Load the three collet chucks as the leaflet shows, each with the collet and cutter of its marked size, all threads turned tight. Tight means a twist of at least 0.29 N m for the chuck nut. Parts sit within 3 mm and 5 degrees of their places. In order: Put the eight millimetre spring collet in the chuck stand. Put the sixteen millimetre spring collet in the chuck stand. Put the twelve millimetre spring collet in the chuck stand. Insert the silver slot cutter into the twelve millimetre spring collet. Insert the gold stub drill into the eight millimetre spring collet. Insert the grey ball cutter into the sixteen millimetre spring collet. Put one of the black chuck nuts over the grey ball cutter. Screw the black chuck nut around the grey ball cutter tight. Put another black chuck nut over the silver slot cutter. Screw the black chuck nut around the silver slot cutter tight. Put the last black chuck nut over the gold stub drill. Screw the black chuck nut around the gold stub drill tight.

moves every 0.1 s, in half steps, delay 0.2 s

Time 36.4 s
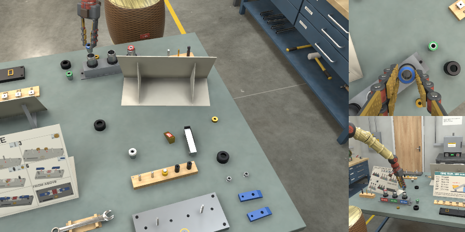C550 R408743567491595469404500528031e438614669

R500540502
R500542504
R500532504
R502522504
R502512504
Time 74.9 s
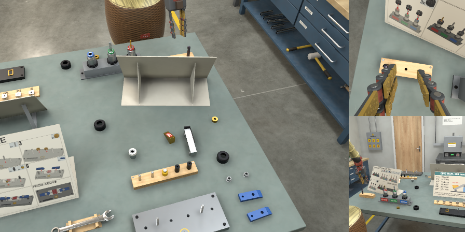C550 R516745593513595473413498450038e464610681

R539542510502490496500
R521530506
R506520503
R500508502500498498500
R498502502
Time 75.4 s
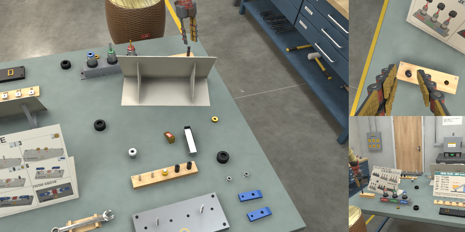C550 R528755596517595475418499443038e472615675

hold
hold
hold
R496504500500500500491
R494514499
R492528499
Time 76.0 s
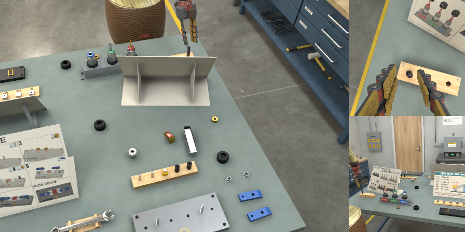C550 R528756596518595475419500442038e473616674

R492536499
R492538501
R494530501498500498500
R496520502
R498510502
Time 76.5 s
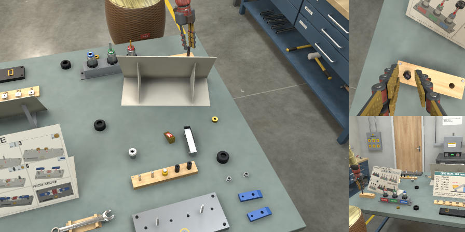C550 R527764595517595475418500442029e475619669

hold
R498498500
hold
R496496500500500500471
hold
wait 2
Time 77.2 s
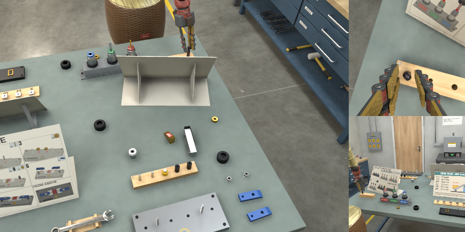C550 R527767595518595474418500442029e476620668

hold
hold
hold
hold
hold
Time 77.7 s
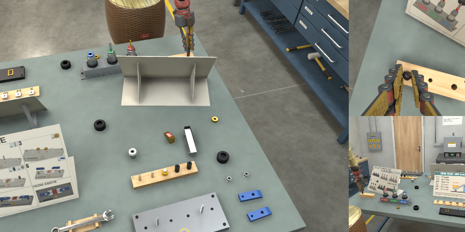C550 R527767595518595474418500442015e476620668

hold
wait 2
R498484502
R498468502
R498444502
R498432502
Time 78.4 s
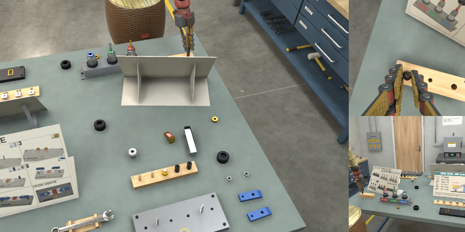C550 R527766595518595474418500442014e476620668

R498436500
R498452500
R498474500
R498488500
hold
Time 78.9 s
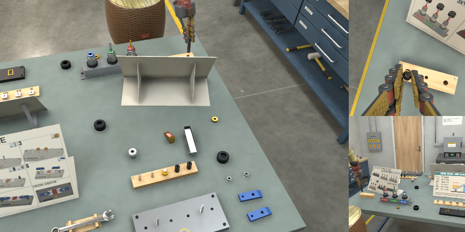C550 R527753596518595474418500442014e471614675

hold
hold
R496482500
R492468497500502500500
R478444484500506500500
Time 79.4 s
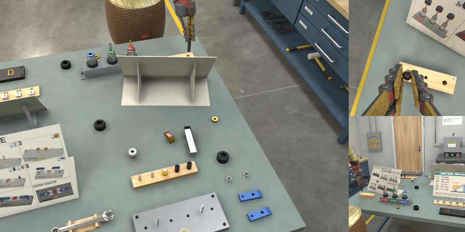C550 R527752595518595475418500442014e471614676

R459430470500510500500
R437424454500516500500
R418434446500520500500
R405446441500524502500
R400456442498524502500
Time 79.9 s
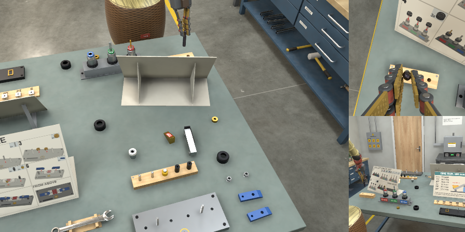C550 R518738588516595473414500449014e465610680

R396462446498524502500
R392468451498524502500
R389472455498526502500
R385476460500526502500
R382480464500526502500
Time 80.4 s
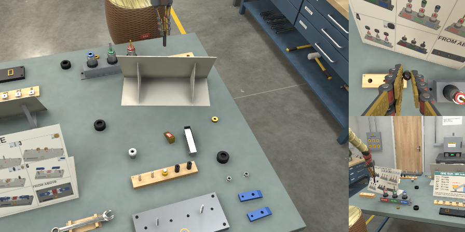C550 R493729574510595471405500467014e459608680

R380482466498526502500
R381486472498526502500
R379488476498526502500
R378490482500524502500
R378492488500524502500
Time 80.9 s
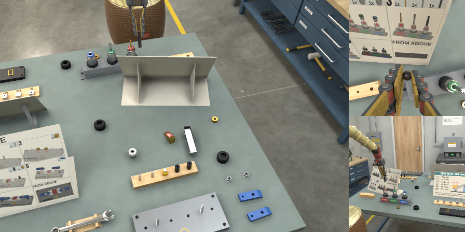C550 R465725566504595469401500489014e453608679

R377494493500526504500
R377498499500526504500
R380500502500524502500
R382506508498524502500
R391510513498522502500
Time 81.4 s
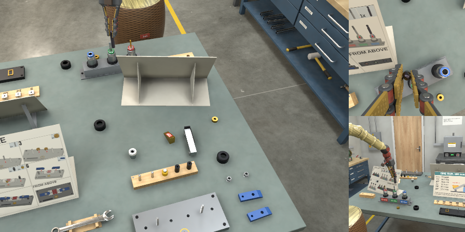C550 R434724563497595470400500510014e447609676

R405516516500520502500
R427520516500516502500
R449524513500512502500
R471522511
R487516509500504502500
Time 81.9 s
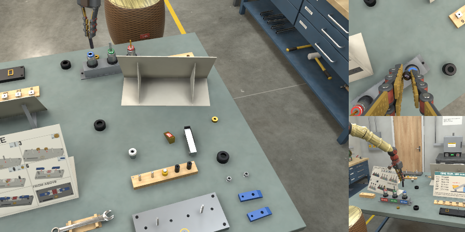C550 R411728565492595470403500526014e441610674

hold
hold
hold
R500496502
hold
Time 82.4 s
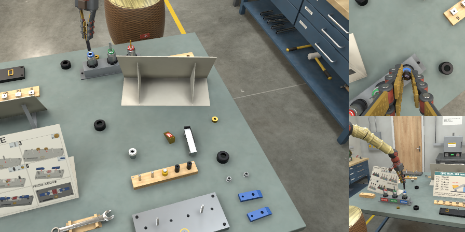C550 R408732566490595471404499528014e439611672

hold
hold
R504496504
hold
hold
hold
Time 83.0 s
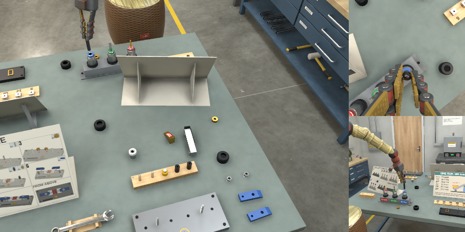C550 R408732566490595471404499528014e439611672

R502500504
R503506506
R503512506
R501516506
R500518504
R500518504
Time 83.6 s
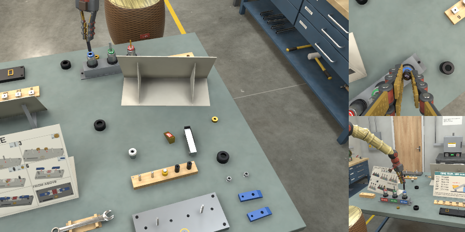C550 R408734566490595471404499528014e439611672

R502514502
R502510504
hold
R500498504
hold
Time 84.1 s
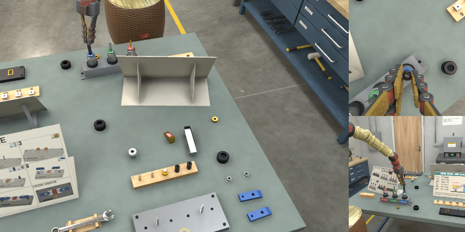C550 R408739566490595471404499528014e439613670

hold
R502504502
R502514502
R502526504
R500528504
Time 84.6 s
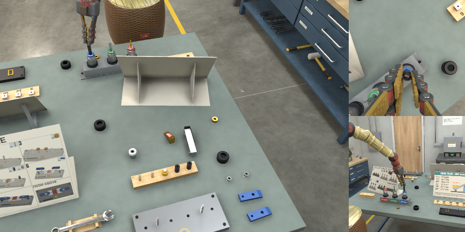C550 R408739566490595471404499528014e438613669

R500526504
R500520504
R502514504
R502506502
R502500502
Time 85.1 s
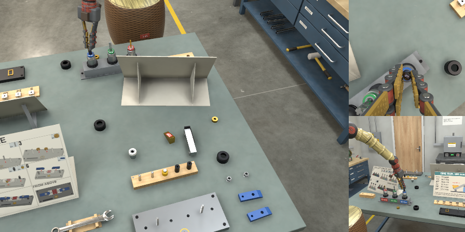C550 R408747566490595471404499528014e437615666

hold
hold
R500500504500500500513
hold
hold
hold
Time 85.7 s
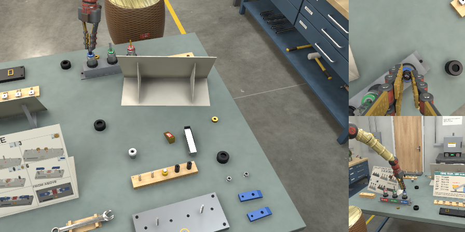C550 R408748566490595471404498528014e437615665

hold
hold
hold
R502496502
hold
hold
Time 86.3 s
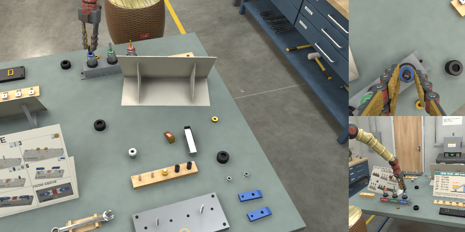C550 R408748566490595471404499528027e437616665

hold
R500482504
R500464504500500500540
R494434505500498500540
R485418508504496502540
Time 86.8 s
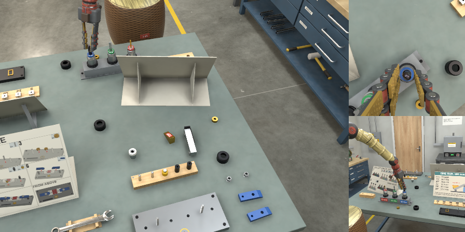C550 R408747566490595471404498528027e437615665

R449422513508496501540
R413446519514496501540
R390484523518496500540
R386516524518494500534
R396550523518490498500
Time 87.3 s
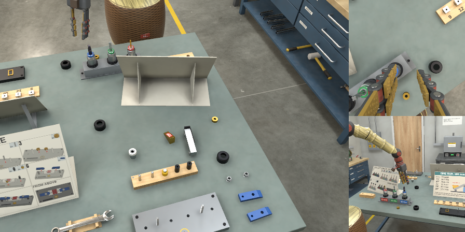C550 R396731569490597477403496525042e436612671

R412572521520486498500
R434594519520482496500
R451602513516480496500
R469604511514480497500
R481596510510482497500
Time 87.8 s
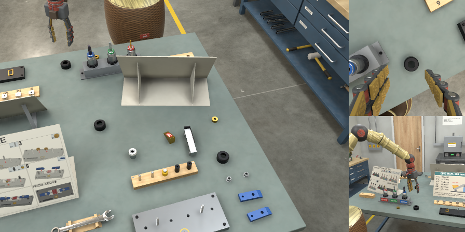C550 R374747573496600492401497513067e422620658

R493580507508486497500
R496562504504488498500
R500542504502492500500
R500526504502496500500
R500510502
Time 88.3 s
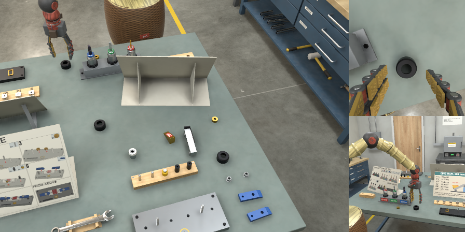C550 R370769574500600500400500499071e412632646

R500500502
hold
hold
R502504504498500500491
R502516504
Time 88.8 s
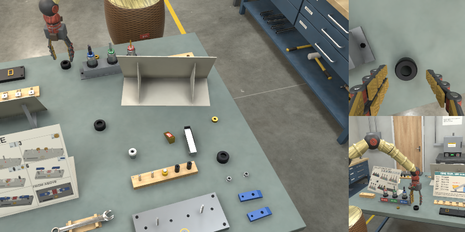C550 R370771574500600501400500498071e411635644

R505530506
R504538504
R502538504
R500532504
R500520504
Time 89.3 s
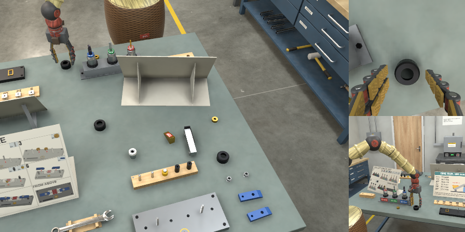C550 R370778575500600500400500498066e410637642

R502510504
R502502502
hold
hold
R500494502500500500474
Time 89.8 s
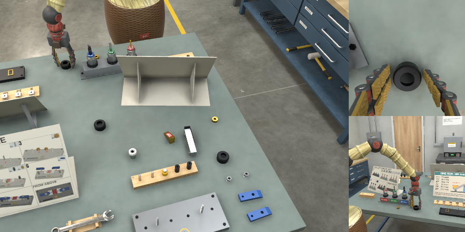C550 R370783575500600500400500498062e409640640

hold
hold
hold
hold
hold
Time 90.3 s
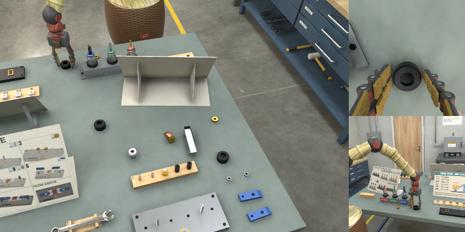C550 R370783575500600500400500498056e409640640

hold
hold
hold
hold
R502484504
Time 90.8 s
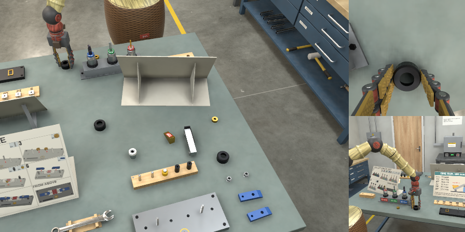C550 R370783575500600500400500498048e409640640

R502468504
R500452502
R500448502
R500464502
hold
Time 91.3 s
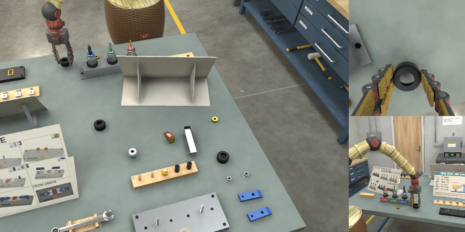C550 R370776575500600500400500498048e411636643

hold
R500496502
hold
hold
R506484501500492500500
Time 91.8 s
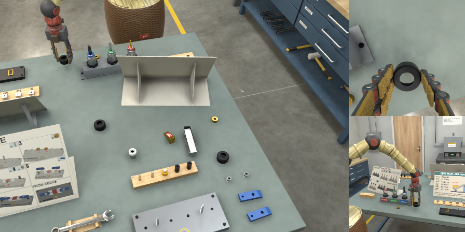C550 R370774575500600500400500498048e411636643

R510472501500480500500
R522456498500462500500
R532448497500446500500
R540444496500432500500
R540444498500426500500
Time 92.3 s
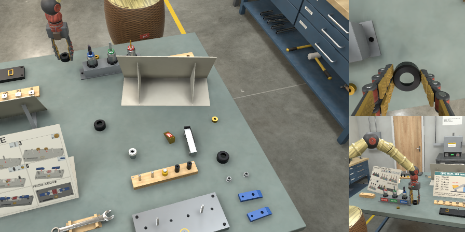C550 R373769574500600500402500480048e413633645

R540448496500424500500
R538450494500422500500
R538454496502422500500
R536452496500422500500
R536454498500422500500
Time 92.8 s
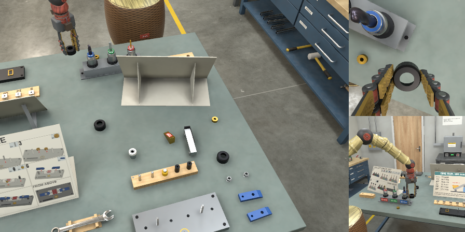C550 R384756572500600500440500420048e421625650

R536456496500422500500
R538456496500422500500
R538458496500422500500
R538456496500422500500
R540456498500422500500
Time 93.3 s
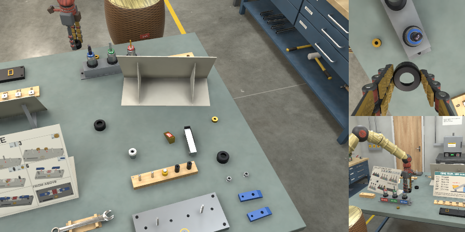C550 R392746571499600500498500400048e426621653

R542454496500424498500
R546456495500424500500
R546462495500430500500
R546470495500438500500
R538484496500450498500
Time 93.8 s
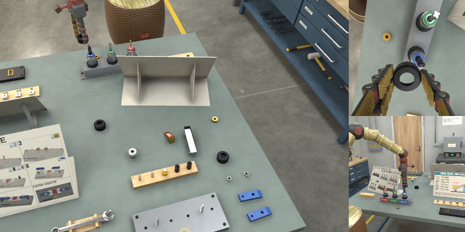C550 R403736569499600500566500424048e433616658

R532500497500460500500
R518510500500474500500
R508510501500484500500
R502506504500492498500
hold
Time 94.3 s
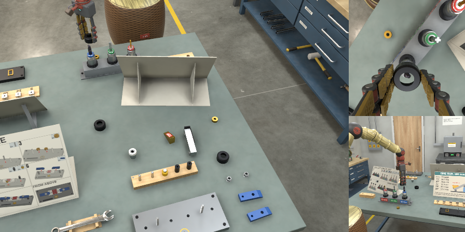C550 R410736568500600500585500448048e435616658

hold
hold
hold
R495500494
R490508485500500502500
R490526485
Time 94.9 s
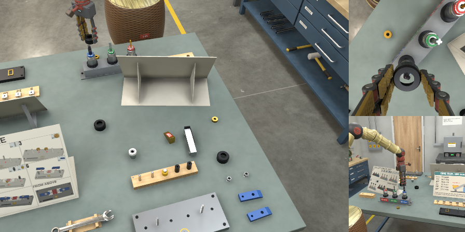C550 R410736568501600500586499450048e435616657

R495544490
R498552500498500500500
R500548502
R500542504
R502538504
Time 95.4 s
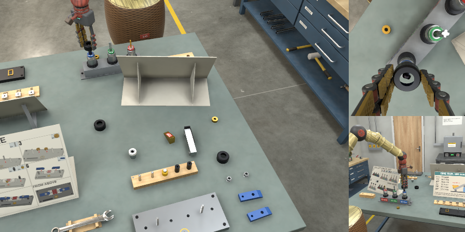C550 R408745565500600500587500450048e433621652

R500530504
R500522502
R500514504
R502508504
hold
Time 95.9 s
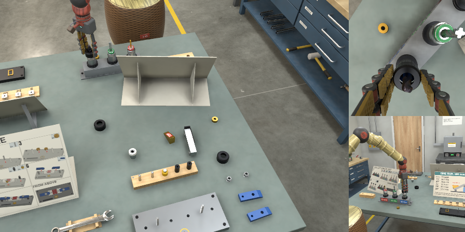C550 R408755565500600500587500450048e432624648

hold
R502498504500546500500
R502498502500592500500
R502498502498618498500
R502498502498618498500
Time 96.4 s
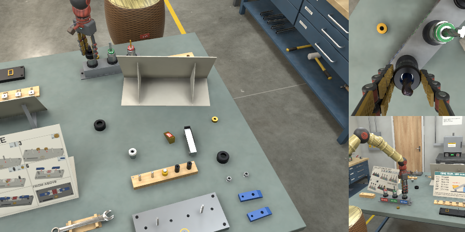C550 R408756565500600500581500442048e431625647

R502496502498618498500
R502496502498618498500
R502496502498618498500
R502496502498618498500
R502496502496620498500
